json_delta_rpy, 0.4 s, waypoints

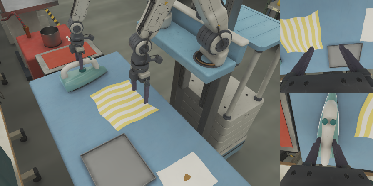R 694 -332 956, 7 -7 -100, 0 100 -7, 35. L 595 131 1063, 0 0 -100, 0 100 0, 80. Camera 970 710 1745, -39 -60 -70, -84 54 0

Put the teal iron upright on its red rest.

{"right": {"position": {"x": 0.1, "y": 0.0, "z": 6.9}, "rotation": {"roll": -0.3, "pitch": -0.3, "yaw": -0.3}, "grip": 0.00}, "left": {"position": {"x": -0.1, "y": 0.0, "z": 0.2}}}
